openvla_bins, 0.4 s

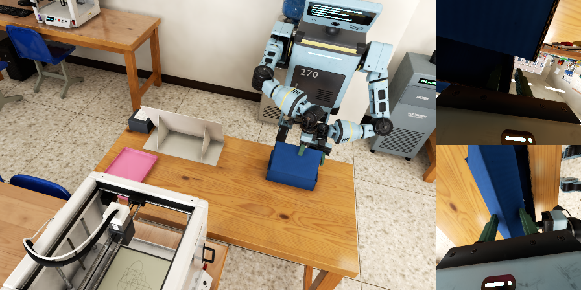R 405 23 1513, -9 76 65, 30 -60 74, 46. L 496 86 1545, -28 76 -58, 96 25 -14, 30. Base. Camera 1219, 6 -72 -69

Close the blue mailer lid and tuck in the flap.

128 128 128 128 128 128 105 146 98 151 134 126 128 120 128 128 128
